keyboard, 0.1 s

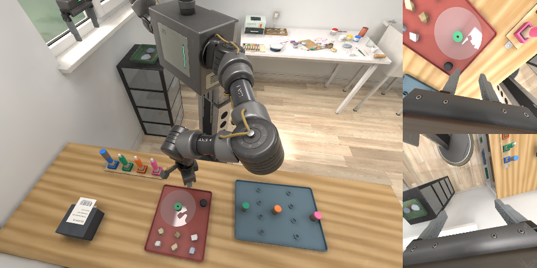R -467 294 784, -6 100 7, -23 5 -97, 110. L -69 710 330, 0 100 0, -32 0 95, 44. Base. Camera 1646, -1 78 63, 100 2 0

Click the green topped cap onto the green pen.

L> d22 f4 s8
